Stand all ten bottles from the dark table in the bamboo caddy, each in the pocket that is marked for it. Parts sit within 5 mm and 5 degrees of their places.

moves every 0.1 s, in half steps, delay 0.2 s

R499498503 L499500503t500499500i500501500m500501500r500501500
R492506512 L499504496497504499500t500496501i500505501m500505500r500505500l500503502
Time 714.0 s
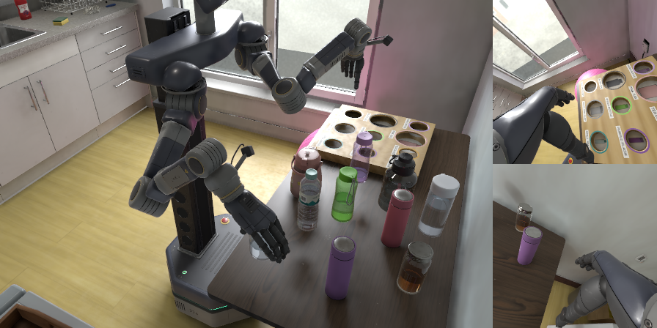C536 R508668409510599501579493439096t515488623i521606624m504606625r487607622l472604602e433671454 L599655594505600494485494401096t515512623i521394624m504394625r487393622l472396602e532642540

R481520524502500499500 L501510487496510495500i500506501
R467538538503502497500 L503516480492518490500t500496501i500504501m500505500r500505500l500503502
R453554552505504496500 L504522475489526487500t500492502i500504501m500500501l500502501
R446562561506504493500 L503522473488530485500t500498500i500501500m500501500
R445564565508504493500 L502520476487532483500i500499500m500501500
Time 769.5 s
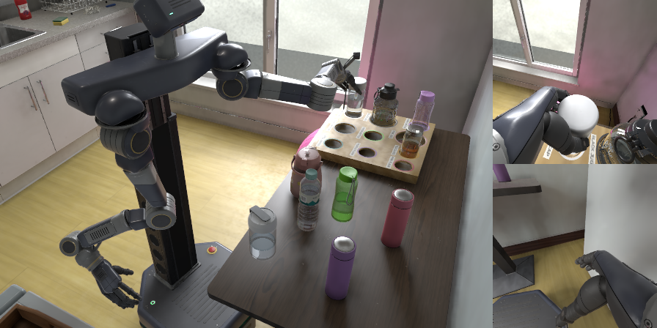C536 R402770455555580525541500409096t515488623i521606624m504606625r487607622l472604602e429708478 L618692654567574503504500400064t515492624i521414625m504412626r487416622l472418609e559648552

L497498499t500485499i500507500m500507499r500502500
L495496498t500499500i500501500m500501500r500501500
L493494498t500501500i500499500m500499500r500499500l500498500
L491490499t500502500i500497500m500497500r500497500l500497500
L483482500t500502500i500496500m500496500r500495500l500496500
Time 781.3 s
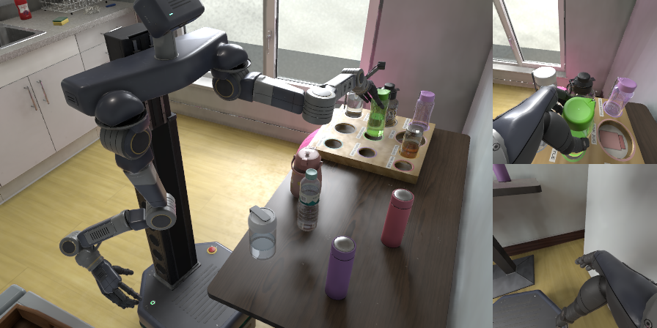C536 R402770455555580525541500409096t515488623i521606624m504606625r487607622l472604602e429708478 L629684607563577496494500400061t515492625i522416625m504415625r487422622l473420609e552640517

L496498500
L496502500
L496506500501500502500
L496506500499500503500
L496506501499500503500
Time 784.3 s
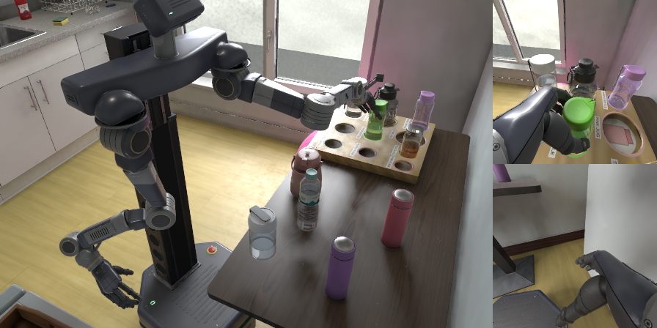C536 R402770455555580525541500409096t515488623i521606624m504606625r487607622l472604602e429708478 L629696606562578496494500400064t515494624i522415625m504415625r487422622l473420609e552645518

L459454498t500511500i500488500m500489500r500483500l500485496
L445440495t500508500r500485500l500487496e486466469
L431434481i499494500l500491497e477462455
L426438461500502500500e467462446
L433454435500512500500
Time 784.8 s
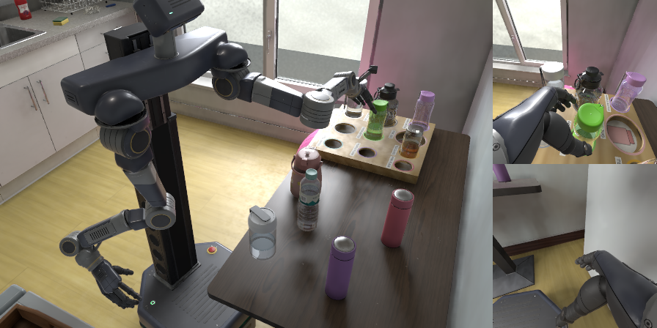C536 R402770455555580525541500409096t515488623i521606624m504606625r487607622l472604602e429707478 L620686606562578496494500400086t515504625i522403625m504404625r487405622l473405607e550640513

L445470416500522500500m500501500r500501500l500501500
L459482402500526500500t500495501i500503501m500502501
L472490395498528501500t500498500i500502500m500501500e435494439
L482494394498530501500t500493501i500503500m500502500e436496449
L486498394498532501500t500488501i500506501m500503500e436500454
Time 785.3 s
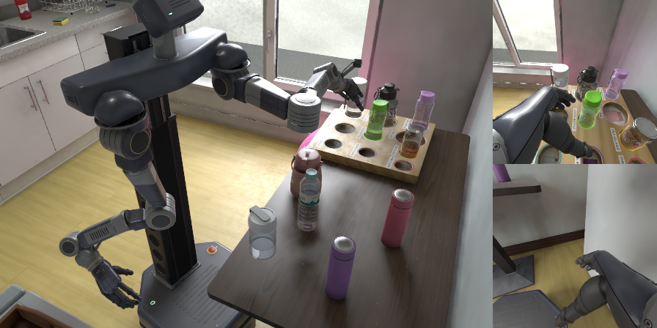C536 R402770455555580525541500409096t515488623i521606624m504606625r487607622l472604602e429708478 L604675588561578488481500402087t515504625i521402626m504403625r487403622l473405607e537635497

L486500394499532498500t500502500i500499500m500499500e434500461
L488500393499532498500t500505499m500499500e430504462
L488500393498534501500e435508469
L488502393498536501500e440506476
L484504395497538499500e440504477
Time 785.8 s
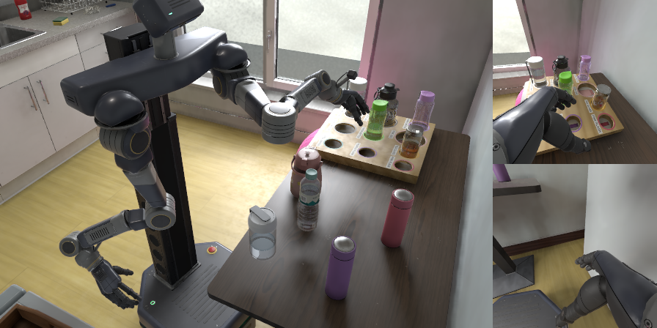C536 R402770455555580525541500409096t515488623i521606624m504606625r487607622l472604602e429707478 L600674554555578468450499413082t515501625i521404626m504404625r487403622l473406607e514636482

L482502396497538499500t500501500
L481502396500538500500
L477502398500538500500
L472502397497538499500
L471502398497538499500e446502492
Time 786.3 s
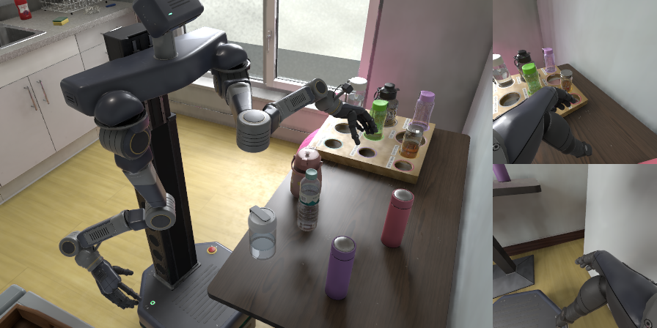C536 R402770455555580525541500409096t515488623i521606624m504606625r487607622l472604602e429708478 L595675527542577452426499433085t515503625i521403626m504404625r487403622l473406607e501637478

L469502399499538498500e447496494
L467502399500536500500e451504499
L465502400500536500500e451506499
L462502399497534499500e454500502
L460502399498534501500
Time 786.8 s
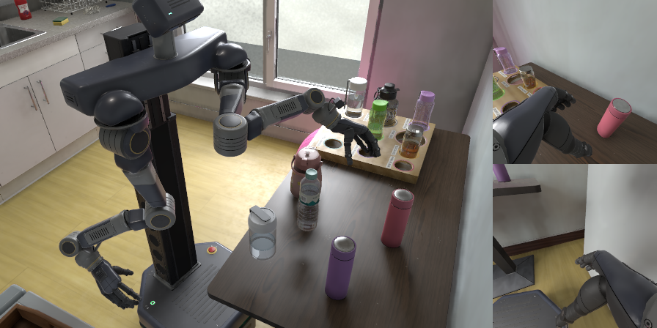C536 R402770455555580525541500409096t515488623i521606624m504606625r487607622l472604602e429707478 L586676498524577441407500463085t515503625i521403626m504404625r487403622l473406607e486639477

L460500399500532500500
L461500401500530500500
L461502401500528500500e463496505
L461502401499526498500e466494506
L460500399497524499500
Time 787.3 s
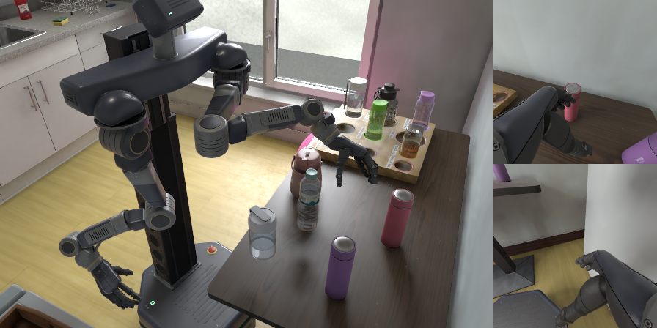C536 R402770455555580525541500409096t515488623i521606624m504606625r487607622l472604602e429708478 L575677470504577436400500493085t515503625i521403626m504404625r487403622l473406607e474640478

L459502402498520501500
L461502408500516500500
L468500426500510500500e481494505
L479498450500506500500e486494503
L489498476e490496502
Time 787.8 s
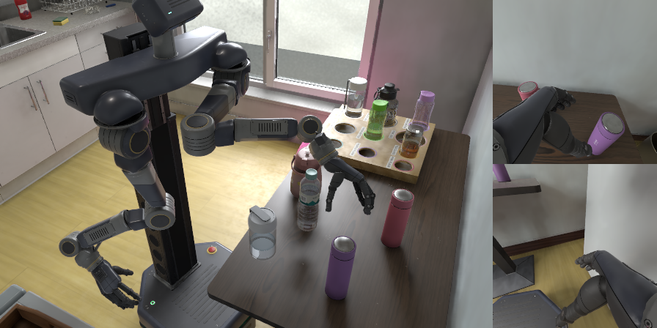C536 R402770455555580525541500409096t515488623i521606624m504606625r487607622l472604602e429707478 L563677442491577436401500514085t515503625i521403626m504404625r487403622l473406607e465640480

hold
hold
hold
hold
hold
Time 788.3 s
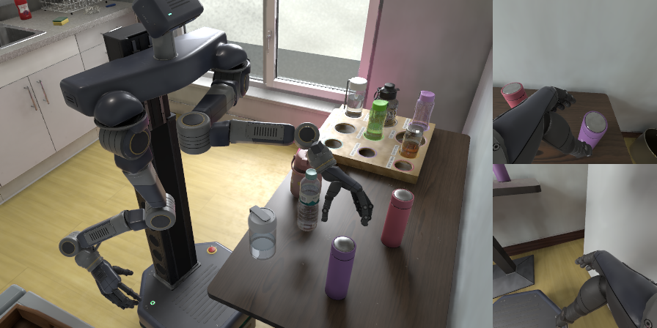C536 R402770455555580525541500409096t515488623i521606624m504606625r487607622l472604602e429708478 L560677435489577437401500517085t515503625i521403626m504404625r487403622l473406607e463638480

L501500504
L502502506
L502502506
hold
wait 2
L499514492
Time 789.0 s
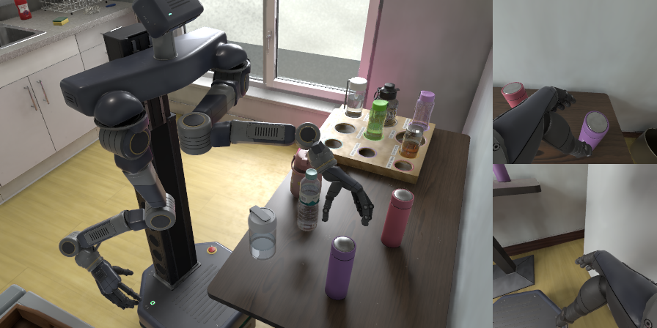C536 R402770455555580525541500409096t515488623i521606624m504606625r487607622l472604602e429708478 L561678436489577437401500517085t515503625i521403626m504404625r487403622l473406607e464639480

L496534478
L494550466498500501500
L491558459
L492552460e501524504
L493540469t500497500i500503500m500504500r500503500l499505502e499512503
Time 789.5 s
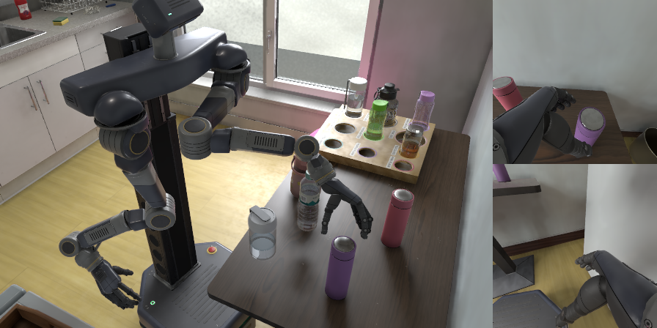C536 R402770455555580525541500409096t515488623i521606624m504606625r487607622l472604602e429708478 L560686430489576436401500517085t515503625i521403626m504404625r487403622l473406607e464643481

L497526480t500489500i500510500m500512500r500511500l499513502
L498518488t500489500i500510500m500512500r500511500l499513501
L499508496t500490500i500510500m500512500r500511500l500510500
Lt500490500i500510500m500512500r500512500l500510499
Lt500490500i500510500m500512500r500512500l500512500
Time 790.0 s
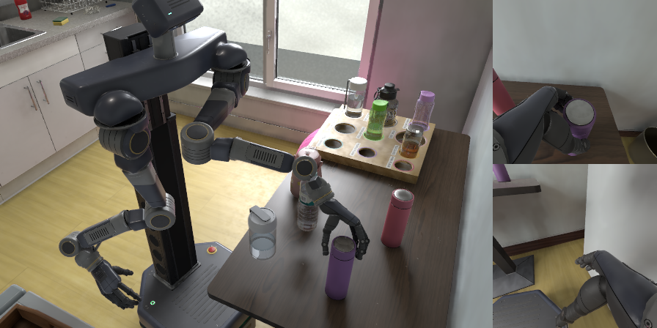C536 R402770455555580525541500409096t515488623i521606624m504606625r487607622l472604602e429708478 L558695423489576436401500517065t515493625i521413626m504415625r487413622l472419609e464647481

Lt500503500i500504500m500500499r500505500l500505500
Lt500497499i500501499m500501499r500503500l500496500
Lt500487499i500504499m500503499
Lt501478497i500508499m500506499l500495500
Lt501478497i500510499m500507499
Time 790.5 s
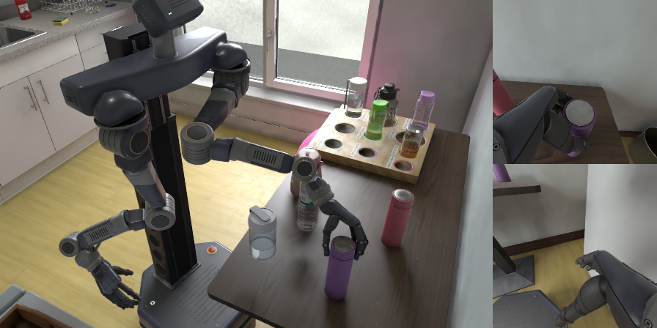C536 R402770455555580525541500409096t515488623i521606624m504606625r487607622l472604602e429708478 L558695423489576436401500517055t515490624i521420625m504420625r487425622l472425609e464648481

L501498502t501477497i500513499m500510499r500502500l500502500
Lm500510498r500503499
hold
Lr501504499
L501490502
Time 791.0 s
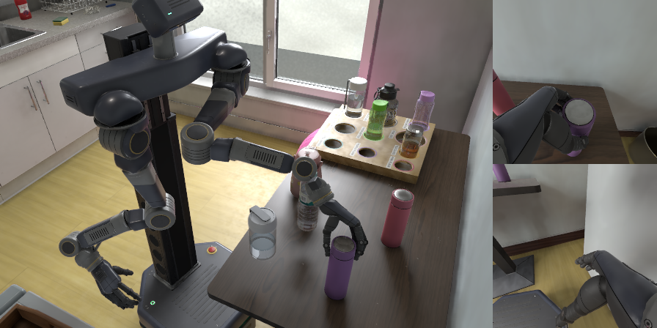C536 R402770455555580525541500409096t515488623i521606624m504606625r487607622l472604602e429708478 L558695422489576436401500517053t515488624i521421626m504420626r487426622l472425609e464647481

L501474504
L505456513
L508446533
L517448558499496498500
L526460582500492500500e505482496
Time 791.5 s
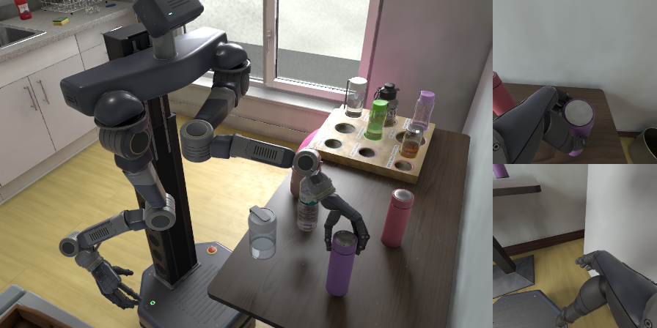C536 R402770455555580525541500409096t515488623i521606624m504606625r487607622l472604602e429708478 L559690424489576436401500517053t515489624i521421626m504421625r488427621l472425609e464645481

L534472596500486500500e513486495
L536480602500482500500t502476496i499512498r500502500e511494496
L533484601500480500500e511496496
L531486601500478500500e518496496
L531488601501474502500e519496495
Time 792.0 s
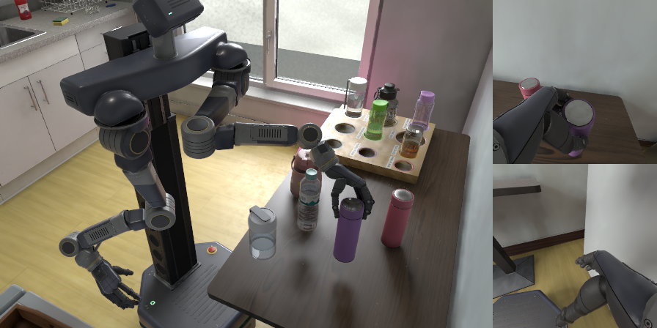C536 R402770455555580525541500409096t515488623i521606624m504606625r487607622l472604602e429707478 L569681450498577436400500503053t515489624i521421626m503421625r487427622l472425609e466641480

L533488601501472502500e523492493
L533488601500472500500e525492493
L533490601500472500500e534496494
L531490600500472500500e534498494
L531490600502472499500e538494494
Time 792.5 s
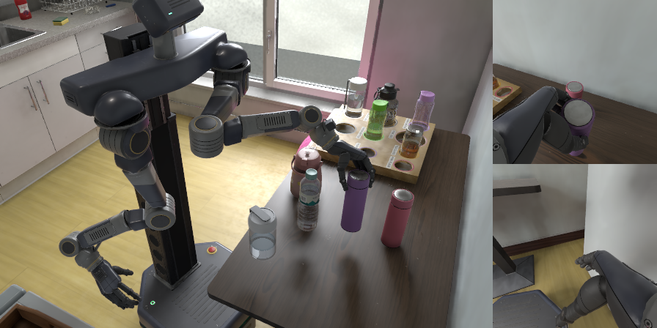C536 R402770455555580525541500409096t515488623i521606624m504606625r487607622l472604602e429708478 L578679474513577437402500480053t515489624i520421626m503421625r487427622l472425609e471640478

L533490601502470499500e547490495
L533492601500470500500
L531492600500470500500
L531490600502470499500
L533490599503470501500e561494503
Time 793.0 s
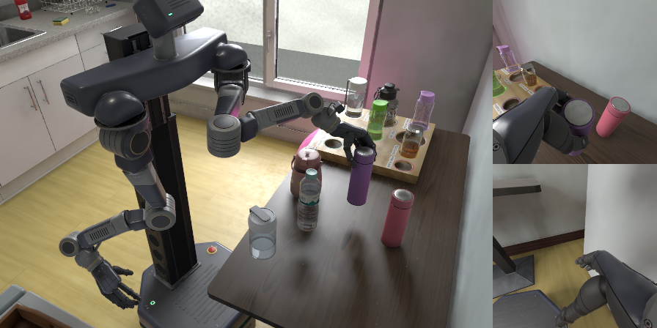C536 R402770455555580525541500409096t515488623i521606624m504606625r487607622l472604602e429708478 L588677501529577443411500454053t515489624i520421626m503421625r487427622l472425609e483639477

L533492599501470502500e566488505
L533492599500470500500e571490512
L531494600502472499500e569494515
L533492599502472499500e571492518
L532494597500472500500e574498526
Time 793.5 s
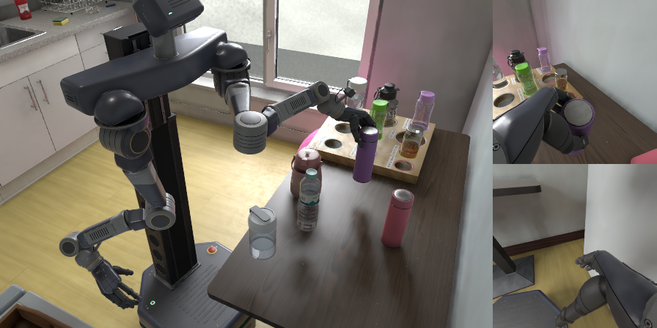C536 R402770455555580525541500409096t515488623i521606624m504606625r487607622l472604602e429707478 L598676528543578454428500431053t515489624i520421626m503421625r487427622l472425609e500638478

L532494597500474500500e573498528
L533494599502476499500e572498533
L531496600502478499500e572500539
L530498598500480500500e572500546
L530502591499484498500e567504548
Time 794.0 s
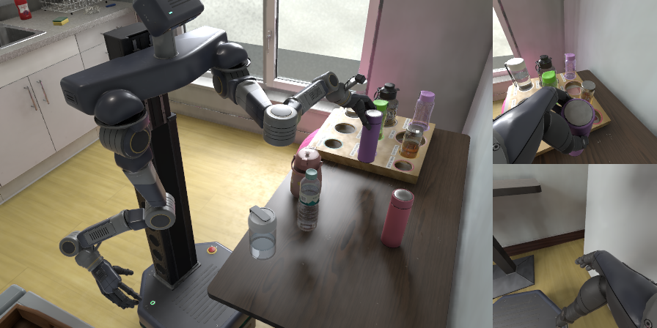C536 R402770455555580525541500409096t515488623i521606624m504606625r487607622l472604602e429707478 L608675555552578467446500416053t515489624i520421626m503421625r487427622l472425609e521637485

L526510580e562508552
L517518558
L507526531
L500522513
L497508503500498500500
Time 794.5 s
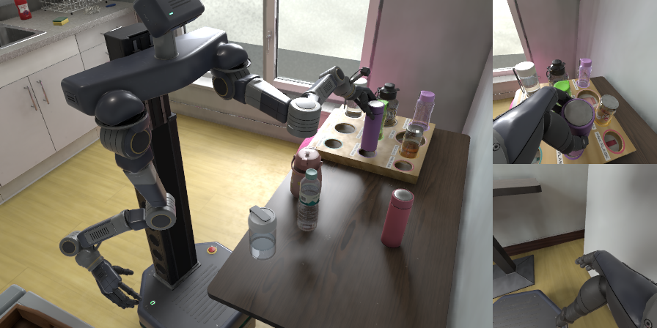C536 R402770455555580525541500409096t515488623i521606624m504606625r487607622l472604602e429708478 L615679576555578471454500411053t515489624i520421626m503421625r487427622l472425609e538639498

hold
hold
hold
hold
hold
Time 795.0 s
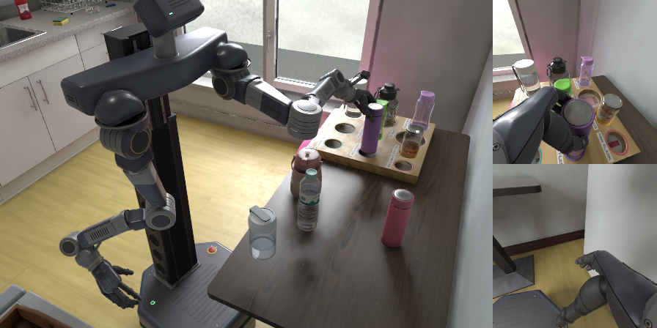C536 R402770455555580525541500409096t515488623i521606624m504606625r487607622l472604602e429708478 L616682577555578472454500411053t515489624i520421626m503421625r487427622l472425609e539641500

L495494498
L494494496
hold
hold
hold
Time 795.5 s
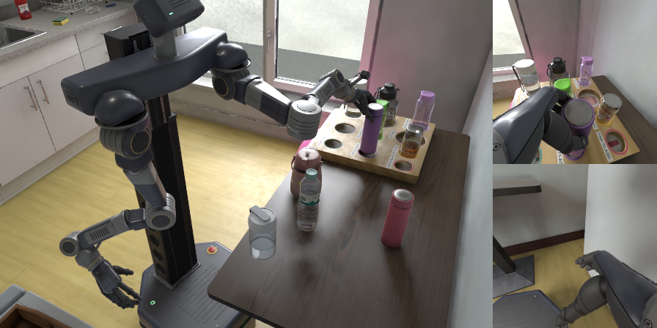C536 R402770455555580525541500409096t515488623i521606624m504606625r487607622l472604602e429708478 L615682576555578472454500411053t515489624i520421626m503421625r487427622l472425609e539641499

hold
L496502501
L496506501
L496508501501500502500
L496506501m502509498r499502500
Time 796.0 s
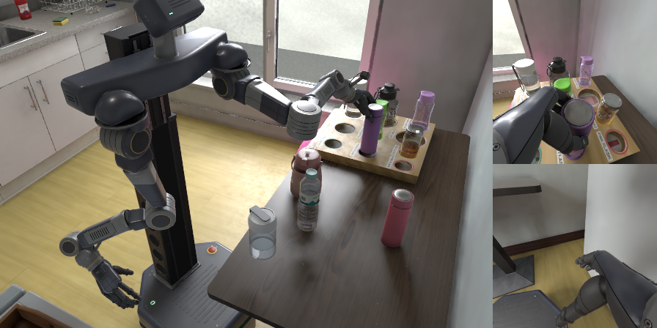C536 R402770455555580525541500409096t515488623i521606624m504606625r487607622l472604602e429708478 L615682576555578472454500411053t515489624i520421626m503421625r487427622l472425609e539642499

L496508501
L498508501
L497508499
L496506500
L496506500
